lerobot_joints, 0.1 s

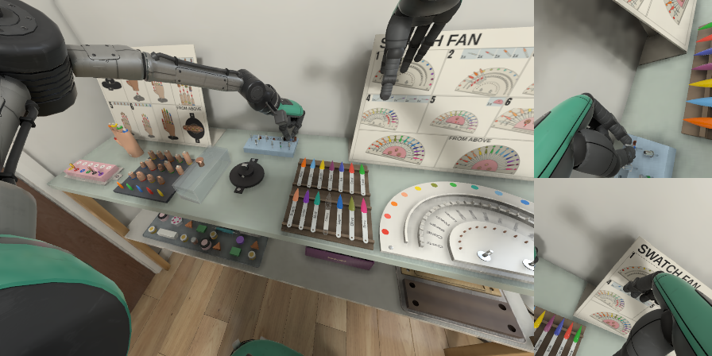R joints 111 17 -69 83 -120 97 -121, 602 4 257, 0 0 -100, 100 0 0, 96, tips 15 -12 123, 21 106 124, 4 106 125, -13 107 122, -28 104 102. L joints -47 139 41 87 107 -22 -3, 673 211 56, 18 9 -98, -79 61 -9, 0, tips 15 -37 124, 17 -53 125, 6 -44 70, -10 -41 62, -21 -39 56. Torso joints 162. Camera 181 37 404, 61 35 -71, 40 -91 -10
{"right_j1.pos": 110.8, "right_j2.pos": 16.8, "right_j3.pos": -69.0, "right_j4.pos": 83.0, "right_j5.pos": -119.7, "right_j6.pos": 96.9, "right_j7.pos": -120.9, "right_grip.pos": 100, "right_thumb_x.pos": 15.0, "right_thumb_y.pos": -12.0, "right_thumb_z.pos": 123.1, "right_index_x.pos": 21.1, "right_index_y.pos": 105.6, "right_index_z.pos": 124.2, "right_middle_x.pos": 4.0, "right_middle_y.pos": 106.3, "right_middle_z.pos": 125.3, "right_ring_x.pos": -12.5, "right_ring_y.pos": 106.7, "right_ring_z.pos": 121.6, "right_little_x.pos": -28.1, "right_little_y.pos": 104.3, "right_little_z.pos": 102.2, "left_j1.pos": -46.6, "left_j2.pos": 139.1, "left_j3.pos": 40.6, "left_j4.pos": 87.0, "left_j5.pos": 107.3, "left_j6.pos": -22.2, "left_j7.pos": -3.4, "left_grip.pos": 0, "left_thumb_x.pos": 15.1, "left_thumb_y.pos": -37.2, "left_thumb_z.pos": 124.4, "left_index_x.pos": 16.5, "left_index_y.pos": -53.4, "left_index_z.pos": 125.4, "left_middle_x.pos": 6.1, "left_middle_y.pos": -43.7, "left_middle_z.pos": 69.7, "left_ring_x.pos": -10.0, "left_ring_y.pos": -41.0, "left_ring_z.pos": 61.7, "left_little_x.pos": -21.5, "left_little_y.pos": -39.3, "left_little_z.pos": 56.5, "t1.pos": 162.0}

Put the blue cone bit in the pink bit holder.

{"right_j1.pos": 110.8, "right_j2.pos": 16.8, "right_j3.pos": -69.0, "right_j4.pos": 83.1, "right_j5.pos": -119.7, "right_j6.pos": 96.9, "right_j7.pos": -120.9, "right_grip.pos": 100, "right_thumb_x.pos": 14.9, "right_thumb_y.pos": -12.0, "right_thumb_z.pos": 123.1, "right_index_x.pos": 21.1, "right_index_y.pos": 105.6, "right_index_z.pos": 124.3, "right_middle_x.pos": 3.9, "right_middle_y.pos": 106.3, "right_middle_z.pos": 125.3, "right_ring_x.pos": -12.6, "right_ring_y.pos": 106.7, "right_ring_z.pos": 121.6, "right_little_x.pos": -28.2, "right_little_y.pos": 104.3, "right_little_z.pos": 102.2, "left_j1.pos": -45.8, "left_j2.pos": 138.7, "left_j3.pos": 41.3, "left_j4.pos": 87.0, "left_j5.pos": 107.9, "left_j6.pos": -23.5, "left_j7.pos": -4.0, "left_grip.pos": 0, "left_thumb_x.pos": 15.5, "left_thumb_y.pos": -40.7, "left_thumb_z.pos": 123.5, "left_index_x.pos": 17.2, "left_index_y.pos": -49.3, "left_index_z.pos": 124.0, "left_middle_x.pos": 6.0, "left_middle_y.pos": -43.7, "left_middle_z.pos": 70.2, "left_ring_x.pos": -10.0, "left_ring_y.pos": -41.1, "left_ring_z.pos": 61.5, "left_little_x.pos": -21.2, "left_little_y.pos": -39.3, "left_little_z.pos": 57.0, "t1.pos": 162.0}
